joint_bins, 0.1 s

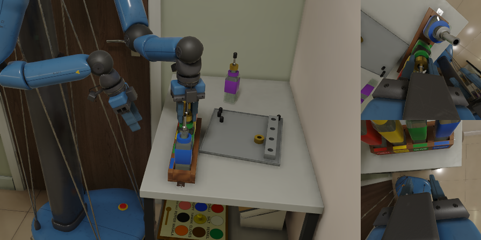R joints -21 -33 135 -1 -76 2, 311 -131 129, 40 14 -91, 32 -95 0, 45. L joints -39 25 85 0 -110 -18, 468 -94 163, -1 0 -100, -84 -54 0, 33. Torso joints 825. Base. Camera 771 -1067 807, -26 80 -54, 94 33 2

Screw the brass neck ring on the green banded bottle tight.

128 128 128 128 128 128 122 128 128 128 128 128 128 121 128 128 128 128
